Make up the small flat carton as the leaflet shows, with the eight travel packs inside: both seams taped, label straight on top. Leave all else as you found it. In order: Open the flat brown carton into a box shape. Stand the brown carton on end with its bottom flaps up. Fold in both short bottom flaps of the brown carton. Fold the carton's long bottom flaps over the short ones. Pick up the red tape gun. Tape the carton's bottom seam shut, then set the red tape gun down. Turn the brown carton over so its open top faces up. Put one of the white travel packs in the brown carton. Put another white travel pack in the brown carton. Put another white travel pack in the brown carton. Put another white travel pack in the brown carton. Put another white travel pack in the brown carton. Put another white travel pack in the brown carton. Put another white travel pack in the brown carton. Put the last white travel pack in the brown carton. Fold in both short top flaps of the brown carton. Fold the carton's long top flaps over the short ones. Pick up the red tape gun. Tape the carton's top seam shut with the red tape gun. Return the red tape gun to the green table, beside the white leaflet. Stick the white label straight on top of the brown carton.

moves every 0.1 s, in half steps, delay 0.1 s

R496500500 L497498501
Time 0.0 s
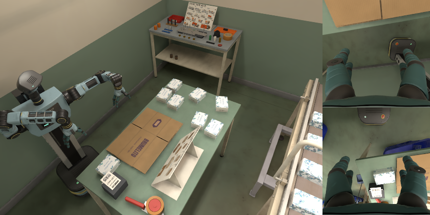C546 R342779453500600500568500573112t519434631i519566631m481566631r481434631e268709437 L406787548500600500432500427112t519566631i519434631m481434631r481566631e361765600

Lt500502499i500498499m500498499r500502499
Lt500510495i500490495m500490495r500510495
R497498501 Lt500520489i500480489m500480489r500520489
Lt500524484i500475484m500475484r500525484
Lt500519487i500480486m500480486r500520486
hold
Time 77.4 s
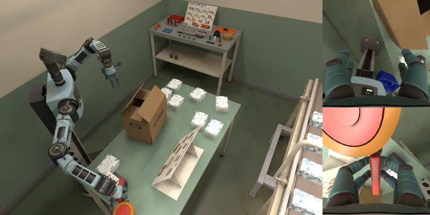C546 R423787359512598517401512499015t519483630i519514631m481514630r481483630e350726396 L404726534500600500551500414109t519563631i519437632m481437631r481563631e367690601

B512553437
B513557432
R498494504496500498500 B514561428
B514564425
B515566422
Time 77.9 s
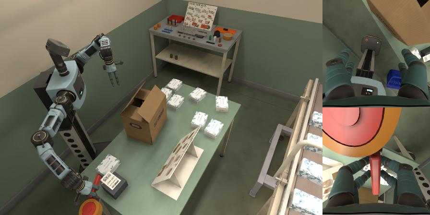C546 R381787368516598513404512523015t519483630i519514631m481514630r481483630e318726422 L406726542500600500529500404109t519563631i519437632m481437631r481563631e387690616

R498494504 B516568419
B517570417
R501496503 B517571416
B517571416
B517571416
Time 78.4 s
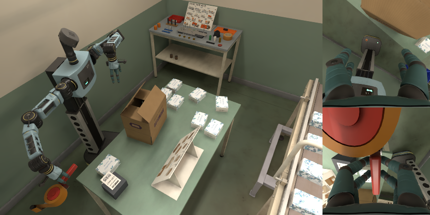C546 R333786392519598507415513552015t519483630i519514631m481514630r481483630e290726463 L411726551500600500498500400109t519563631i519437632m481437631r481563631e415690627

B517571416
B517570416
B516568418
B515567421
B515565424
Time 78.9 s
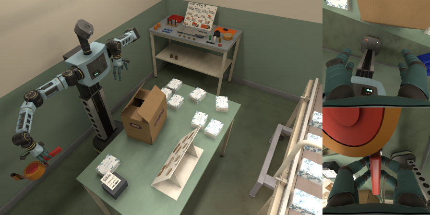C546 R298786426520598502433513573015t519483630i519514631m481514630r481483630e278726501 L417726557500600500470500405109t519563631i519437632m481437631r481563631e439690628

B514561427
B513558431
B512555435
B511551440
B510546446
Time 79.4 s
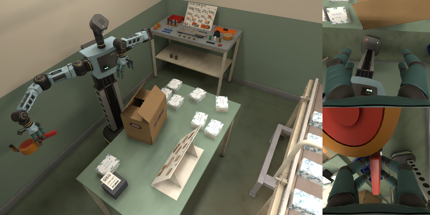C546 R276786467520598496455513589015t519483630i519514631m481514630r481483630e276726544 L425726561500600500446500416109t519563631i519437632m481437631r481563631e465690624

B509541452
B507536457
B506530464
B505525471
B503520477
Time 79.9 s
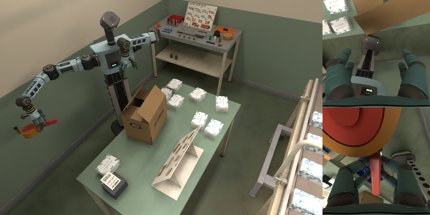C546 R266786497519598492472513595015t519483630i519514631m481514630r481483630e282726575 L431726562500600500431500428109t519563631i519437632m481437631r481563631e482690616

B502514484
B501507491
hold
hold
hold
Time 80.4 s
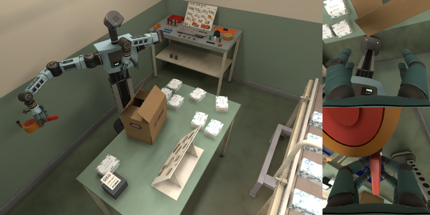C546 R265786504519598491477513596015t519483630i519514631m481514630r481483630e283726580 L432726562500600500428500431109t519563631i519437632m481437631r481563631e485690614

Rt500528485i500456463r500544466
hold
hold
hold
hold
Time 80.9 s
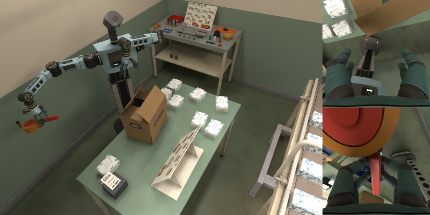C546 R265786504519598492476513596015t519483630i519514631m481514630r481483630e283726580 L432726562500600500428500430109t519563631i519437632m481437631r481563631e485690615

R540480491492500494500 L510498498499484502500
R580464477486502487500 L521498494498470504500
R614452467483502480500 L529498492498458508500
R629446463480502477500 L533498492498452508500
R633446460479502474500 L532498489498450508500
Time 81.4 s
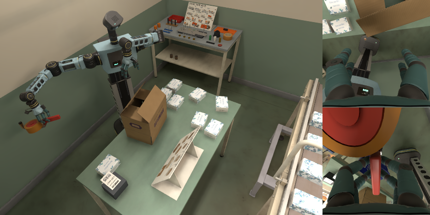C546 R277782500526596486478520596015t519483630i519514631m481514630r481483630e282726583 L434726561497600499440498420109t519563631i519437632m481437631r481563631e487690616

R631446459479502474500 L530498488498450508500
R631446459479502474500e504508493 L529498487498450508500
R631446459479502474500e503512488 L530498488499450506500
R633444460480502472500 L532498489497450505500
R633442460481504471500 L532498489496450507500
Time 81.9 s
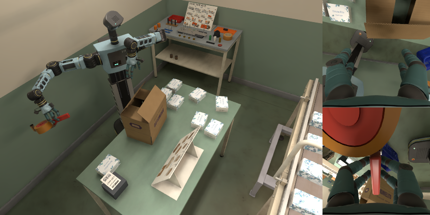C546 R300774492540588475484534593015t519483630i519514631m481514630r481483630e282727583 L439726558493600497467495406109t519563631i519437632m481437631r481563631e490690618

R631442459487504467500 L532498489496450507500
R629440459494506462500 L529498490498450508500
R628440456500506455500 L529498490498452508500
R627440455502506454500 L530498488498452508500
R627438455503508453500 L530498488498450508500
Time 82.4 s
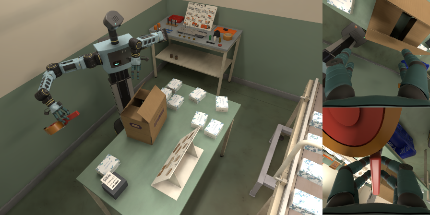C546 R328762482561573468498542591015t519483630i519514631m481514630r481483630e285727575 L446726554489599493504493400109t519563631i519437632m481437631r481563631e493690621

R628438456503508453500 L530498488497450505500
R628438458503508453500 L529498490497450505500
R628440458503508453500 L531498491497450505500
R628440458503508453500 L529498490498450508500
R628440456503508453500 L529498490498450508500
